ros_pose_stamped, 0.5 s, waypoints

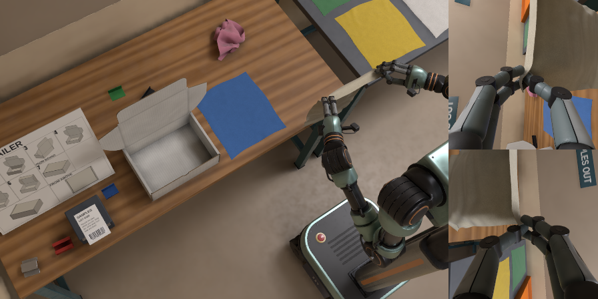R 460 -123 1079, 80 54 -25, 30 0 95, 0, tips 0 -1 145, 12 4 147, -12 2 147. L 461 104 1078, 80 -55 -26, -30 0 -95, 0, tips 0 7 146, 12 -6 147, -12 -4 147. Base. Camera 75 860 2476, 28 -25 -93, -55 -83 6
right_pose: {position: {x: 0.4596, y: -0.1232, z: 1.0786}, orientation: {x: 0.431, y: 0.664, z: 0.562, w: 0.238}}
right_gripper: {position: 0.0000}
right_thumb: {thumb_x: 0.0000, thumb_y: -0.0006, thumb_z: 0.1450}
right_index: {index_x: 0.0115, index_y: 0.0040, index_z: 0.1467}
right_middle: {middle_x: -0.0115, middle_y: 0.0021, middle_z: 0.1466}
left_pose: {position: {x: 0.4614, y: 0.1040, z: 1.0781}, orientation: {x: -0.428, y: 0.667, z: -0.563, w: 0.236}}
left_gripper: {position: 0.0000}
left_thumb: {thumb_x: 0.0000, thumb_y: 0.0074, thumb_z: 0.1463}
left_index: {index_x: 0.0115, index_y: -0.0060, index_z: 0.1469}
left_middle: {middle_x: -0.0115, middle_y: -0.0040, middle_z: 0.1474}
base: {forward: 0.0000, left: 0.0000, turn_left: 0.000}

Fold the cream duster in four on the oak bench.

right_pose: {position: {x: 0.4268, y: -0.1236, z: 1.0267}, orientation: {x: 0.428, y: 0.664, z: 0.563, w: 0.241}}
right_thumb: {thumb_x: 0.0000, thumb_y: 0.0197, thumb_z: 0.1321}
right_index: {index_x: 0.0115, index_y: -0.0126, index_z: 0.1381}
right_middle: {middle_x: -0.0115, middle_y: -0.0146, middle_z: 0.1376}
left_pose: {position: {x: 0.4279, y: 0.1039, z: 1.0260}, orientation: {x: -0.430, y: 0.667, z: -0.562, w: 0.234}}
left_thumb: {thumb_x: 0.0000, thumb_y: -0.0154, thumb_z: 0.1323}
left_index: {index_x: 0.0115, index_y: 0.0110, index_z: 0.1385}
left_middle: {middle_x: -0.0115, middle_y: 0.0153, middle_z: 0.1370}
base: {forward: 0.0007, left: 0.0002, turn_left: 0.000}
